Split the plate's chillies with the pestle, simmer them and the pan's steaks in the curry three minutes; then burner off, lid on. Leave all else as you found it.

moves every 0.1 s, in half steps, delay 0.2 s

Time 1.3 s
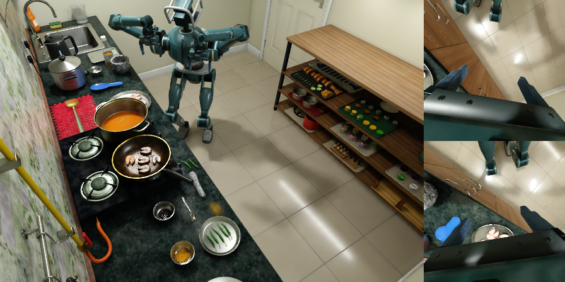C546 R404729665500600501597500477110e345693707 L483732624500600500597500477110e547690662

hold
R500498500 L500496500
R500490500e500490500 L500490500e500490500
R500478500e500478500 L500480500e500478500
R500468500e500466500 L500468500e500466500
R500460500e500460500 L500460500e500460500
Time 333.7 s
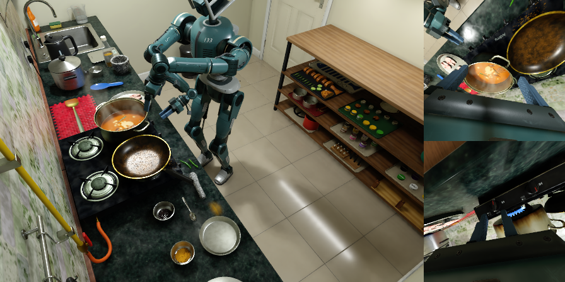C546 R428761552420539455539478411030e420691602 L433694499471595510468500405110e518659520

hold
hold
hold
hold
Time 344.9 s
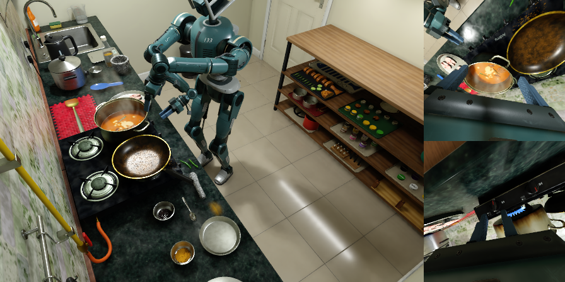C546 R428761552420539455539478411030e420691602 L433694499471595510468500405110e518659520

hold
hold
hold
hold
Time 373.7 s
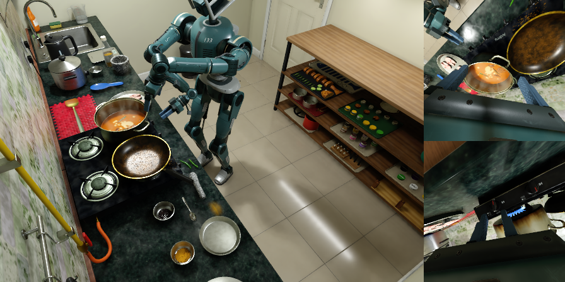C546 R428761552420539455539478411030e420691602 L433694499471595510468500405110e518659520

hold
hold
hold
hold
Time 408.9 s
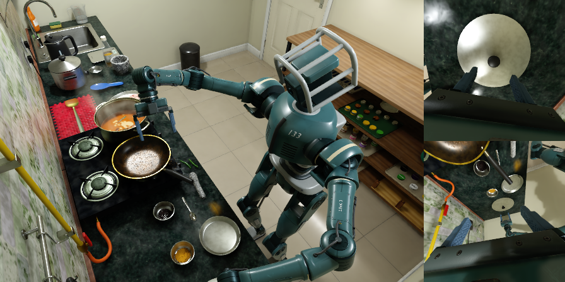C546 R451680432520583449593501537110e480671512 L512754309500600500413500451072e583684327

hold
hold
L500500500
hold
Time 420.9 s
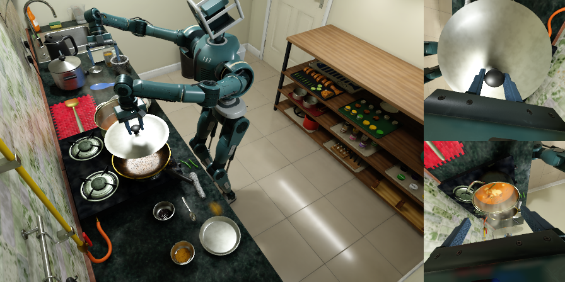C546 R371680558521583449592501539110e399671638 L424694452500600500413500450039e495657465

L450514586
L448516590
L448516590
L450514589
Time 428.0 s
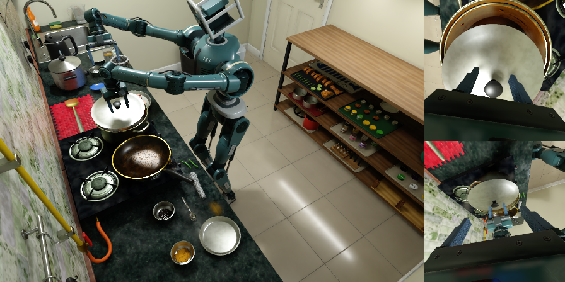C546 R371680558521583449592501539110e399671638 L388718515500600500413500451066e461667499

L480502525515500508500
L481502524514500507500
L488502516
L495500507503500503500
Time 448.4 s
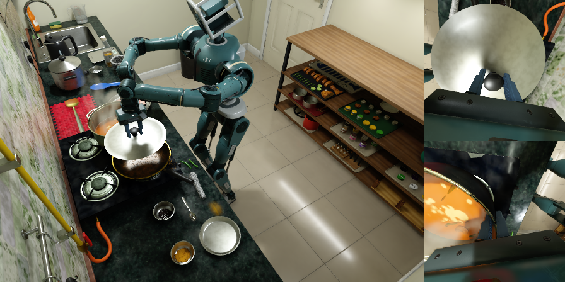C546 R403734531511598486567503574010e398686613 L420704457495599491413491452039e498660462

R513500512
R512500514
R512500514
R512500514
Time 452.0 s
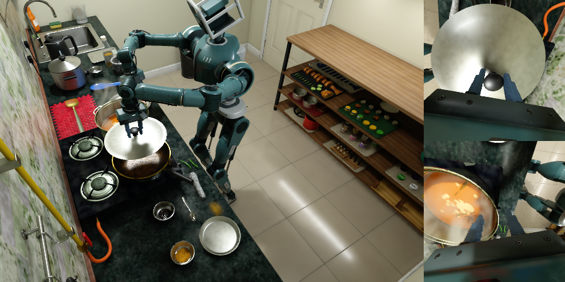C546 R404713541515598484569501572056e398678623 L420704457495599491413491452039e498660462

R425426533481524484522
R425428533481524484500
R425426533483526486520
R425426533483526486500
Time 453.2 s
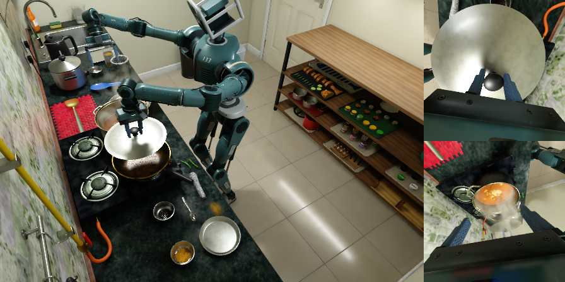C546 R371680557523584451592499540110e399671635 L420704457495599491413491452039e498660462

hold
hold
hold
L487500525
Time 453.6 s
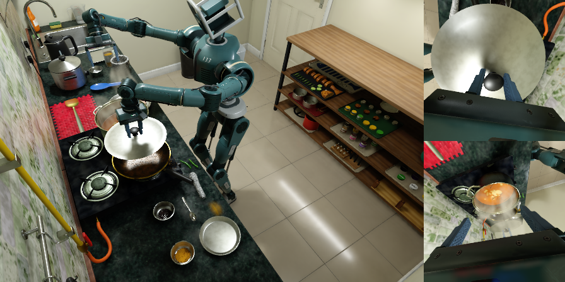C546 R371680557523584451592499540110e399671635 L420704457495599491413491452039e498660462

L472502550
L461504568
L459504572
L459506575
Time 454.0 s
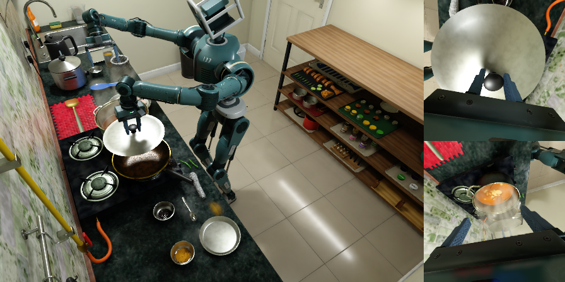C546 R371680557523584451592499540110e399671635 L416704465495599491413491452039e493660465

L459506575
L459506575
L459504575
L459504575
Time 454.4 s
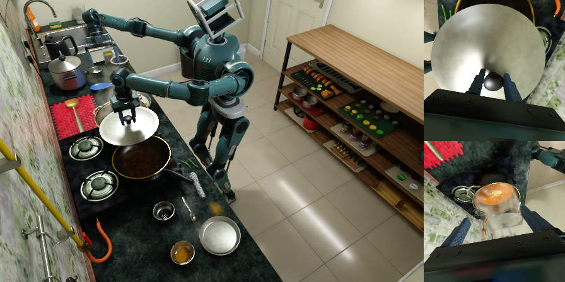C546 R371680557523584451592499540110e399671635 L407706481495599491413491451039e483660472

L459504575
L459506572
L461508568
L467514560
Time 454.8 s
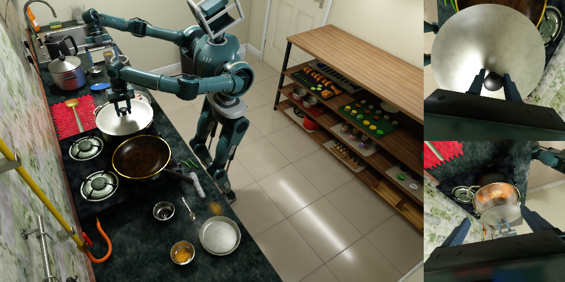C546 R371680557523584451592499540110e399671635 L398707497495599491413491452039e473660482

L472520550
L477524538
L484524530
L487524522
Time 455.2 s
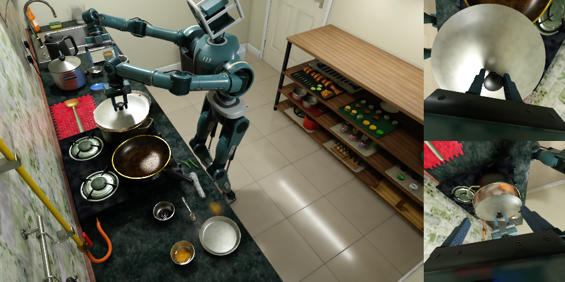C546 R371680557523584451592499540110e399671635 L392712509495599491413491452039e466663491

L490520516
L495512510
hold
hold
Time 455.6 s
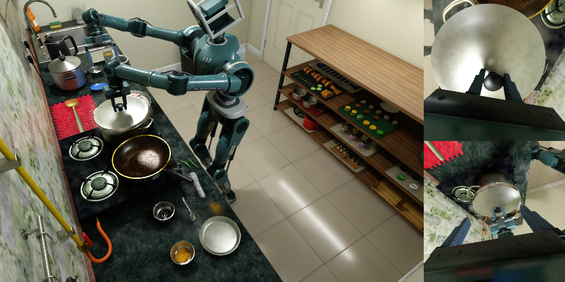C546 R371680557523584451592499540110e399671635 L390716512495599491413491452039e464665494

hold
hold
hold
hold
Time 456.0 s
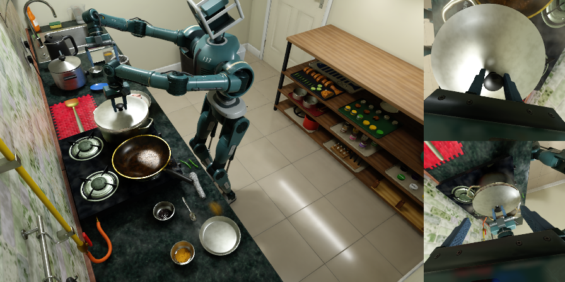C546 R371680557523584451592499540110e399671635 L390716512494599491413491452039e464665494

hold
L500500500
L500504500
L498506501
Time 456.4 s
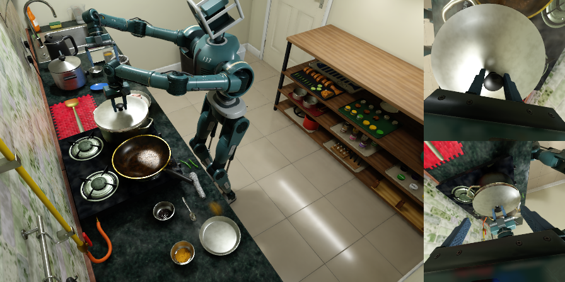C546 R371680557523584451592499540110e399671635 L390716512494599491413491452039e464665494

L500506503
L500506503
L500504500
L500502500
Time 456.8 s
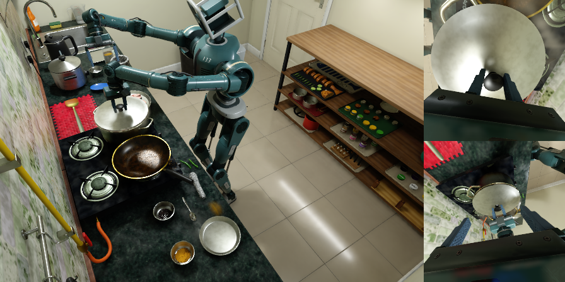C546 R371680557523584451592499540110e399671635 L390718513494599491413491452039e464666494

L500502500
L501502502
hold
L502500499
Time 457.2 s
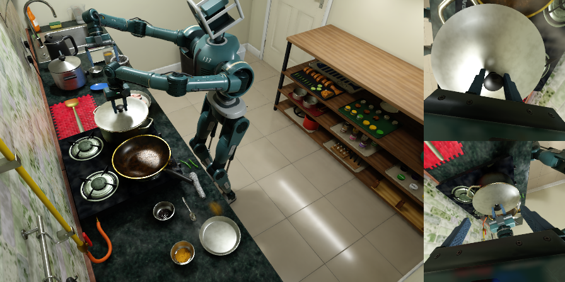C546 R371680557523584451592499540110e399671635 L390719513494599491413491452039e464666494

hold
hold
hold
hold
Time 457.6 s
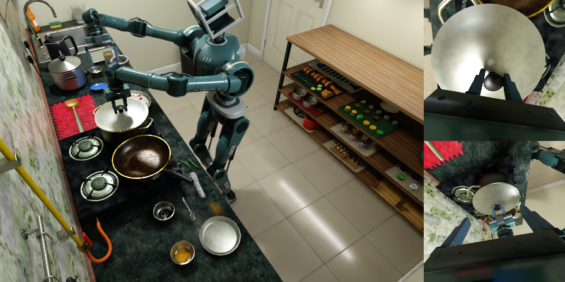C546 R371680557523584451592499540110e399671635 L390719512494599491413491452039e464666493

hold
hold
hold
hold
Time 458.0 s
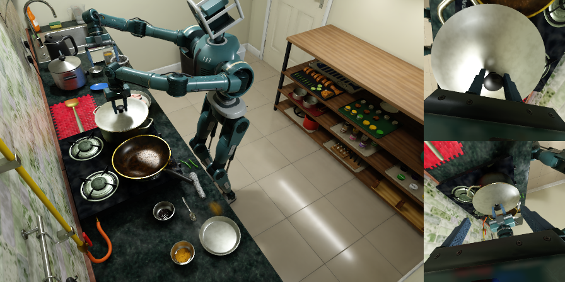C546 R371680557523584451592499540110e399671635 L390719512494599491413491452039e464666493

hold
hold
L500500500
hold
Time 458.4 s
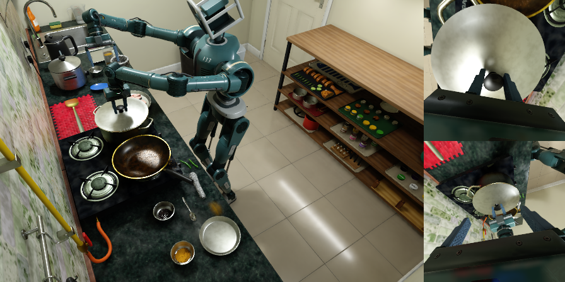C546 R371680557523584451592499540110e399671635 L390719512494599491413491452039e464666493

hold
hold
hold
L501500502500500500517
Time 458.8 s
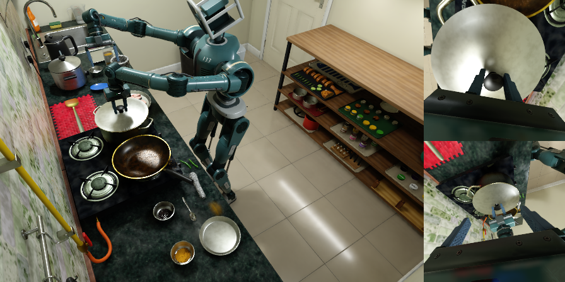C546 R371680557523584451592499540110e399671635 L390720512494599491413491452039e464666493

hold
hold
hold
R500500500
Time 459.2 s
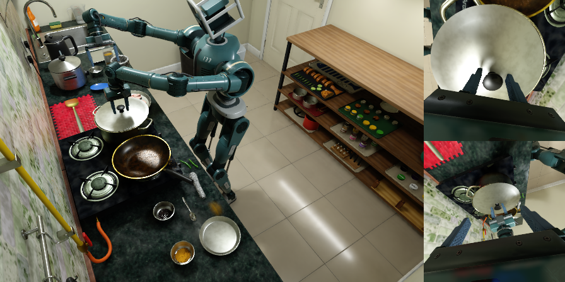C546 R371680557523584451592499540110e399671635 L390719513494599491413491452056e464666493

hold
hold
hold
hold
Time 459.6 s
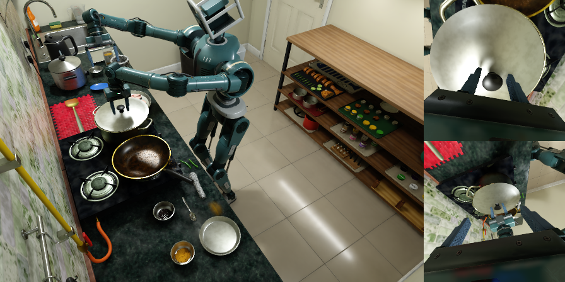C546 R371680557523584451592499540110e399671635 L390719513494599491413491452056e464666493

hold
hold
hold
hold
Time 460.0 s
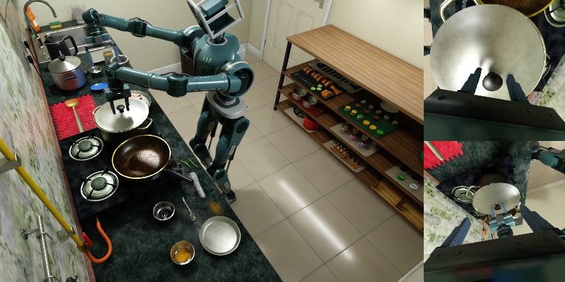C546 R371680557523584451592499540110e399671635 L390720513494599491413491452055e464666493

hold
hold
hold
hold
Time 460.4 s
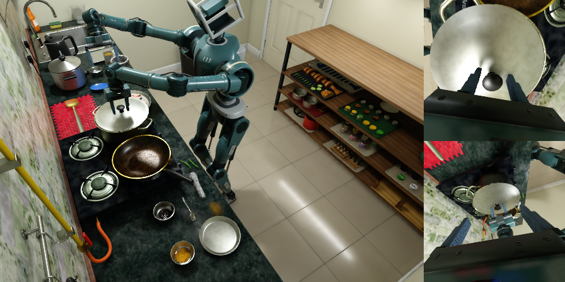C546 R371680557523584451592499540110e399671635 L390719513494599491413491452055e464666493

hold
hold
hold
hold
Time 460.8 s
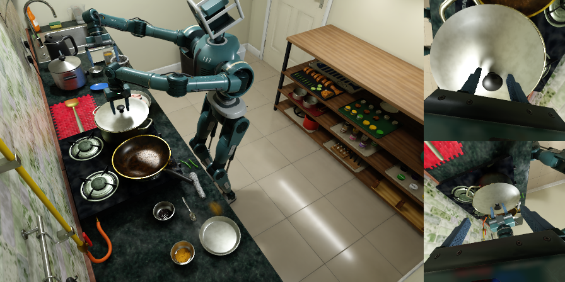C546 R371680557523584451592499540110e399671635 L390719513494599491413491452055e464666493

hold
hold
hold
hold
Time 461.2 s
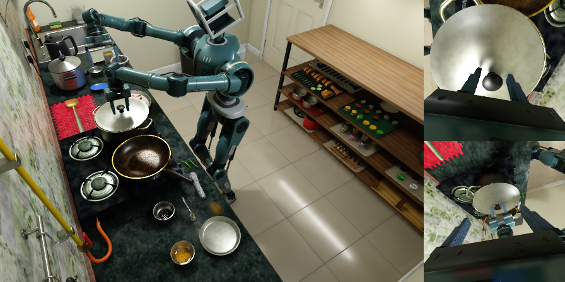C546 R371680557523584451592499540110e399671635 L390719513494599491413491452055e464666493

hold
hold
hold
hold
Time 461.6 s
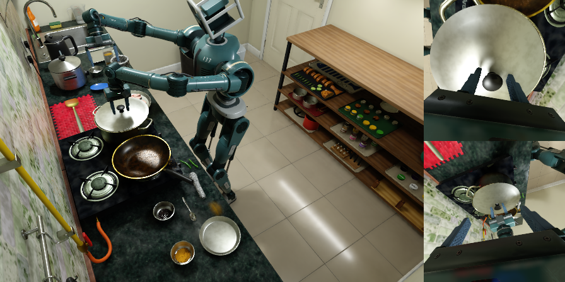C546 R371680557523584451592499540110e399671635 L390719513494599491413491452055e464666493

hold
hold
hold
hold
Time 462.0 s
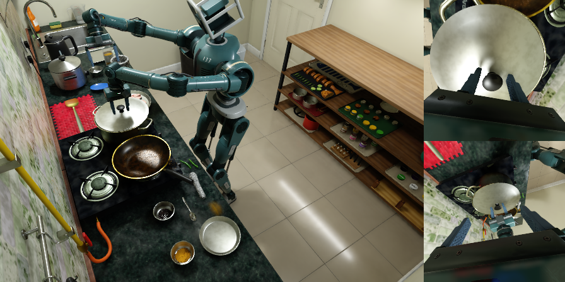C546 R371680557523584451592499540110e399671635 L390719513494599491413491452055e464666493

hold
hold
hold
hold
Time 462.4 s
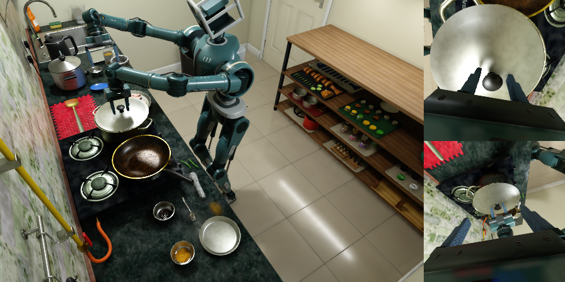C546 R371680557523584451592499540110e399671635 L390719513494599491413491452055e464666493

hold
hold
hold
hold
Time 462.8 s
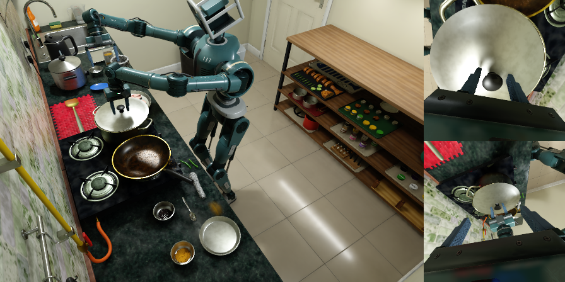C546 R371680557523584451592499540110e399671635 L390719513494599491413491452055e464666493

hold
L500496500500500500506
L501474502
L502450506500500500510
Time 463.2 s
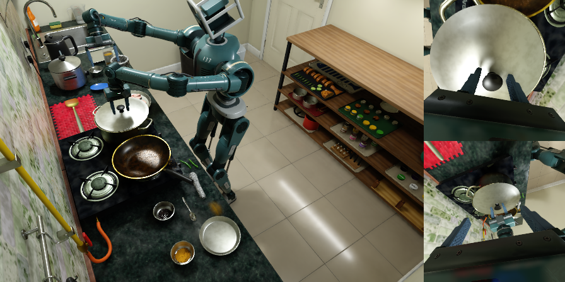C546 R371680557523584451592499540110e399671635 L390719513494599491413491452059e464666493

L507434508
L517428507500500500509
L539432506
L563440506500500500509
